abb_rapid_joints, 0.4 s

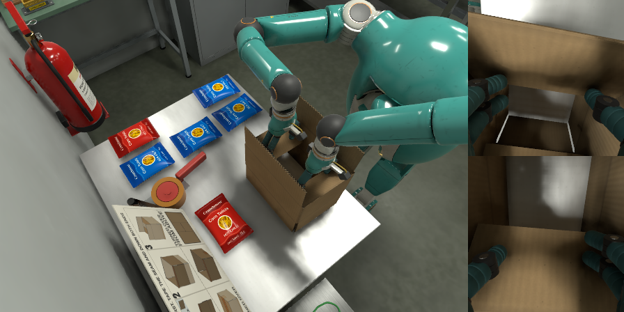R joints 91 54 -56 112 93 -99 71, 427 -106 187, 0 4 -100, 99 12 1, 79, tips 0 -49 145, 12 47 147, -12 46 147. L joints 147 39 -126 106 -45 50 69, 422 32 184, 0 -3 -100, 100 10 0, 79, tips 0 49 146, 12 -47 146, -12 -47 147. Torso joints 455. Base. Camera 807 260 987, -26 -45 -86, -82 57 -4
T_ROB_R: MoveAbsJ [91.2,53.6,-56.4,111.7,93.4,-99.1,71.1], vmax, fine, tool0;
T_ROB_R: g_MoveTo 78.9;
T_ROB_R: Set_thumb [0.0,-49.5,145.3];
T_ROB_R: Set_index [11.5,47.0,146.8];
T_ROB_R: Set_middle [-11.5,46.1,146.8];
T_ROB_L: MoveAbsJ [146.6,38.6,-126.2,105.6,-45.5,49.7,69.2], vmax, fine, tool0;
T_ROB_L: g_MoveTo 79.4;
T_ROB_L: Set_thumb [0.0,49.3,145.6];
T_ROB_L: Set_index [11.5,-47.2,146.5];
T_ROB_L: Set_middle [-11.5,-47.2,146.7];
Set_torso [454.7];
Set_base [0.0,0.0,0.0];

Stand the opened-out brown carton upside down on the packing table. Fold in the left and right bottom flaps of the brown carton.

T_ROB_R: MoveAbsJ [87.1,57.4,-56.6,114.4,91.0,-96.7,68.6], vmax, fine, tool0;
T_ROB_R: g_MoveTo 78.5;
T_ROB_R: Set_thumb [0.0,-47.8,145.3];
T_ROB_R: Set_index [11.5,47.3,146.8];
T_ROB_R: Set_middle [-11.5,47.1,146.8];
T_ROB_L: MoveAbsJ [145.1,40.2,-129.2,108.1,-47.9,46.7,68.5], vmax, fine, tool0;
T_ROB_L: g_MoveTo 78.4;
T_ROB_L: Set_thumb [0.0,49.1,145.7];
T_ROB_L: Set_index [11.5,-47.6,146.8];
T_ROB_L: Set_middle [-11.5,-47.5,146.7];
Set_torso [453.6];
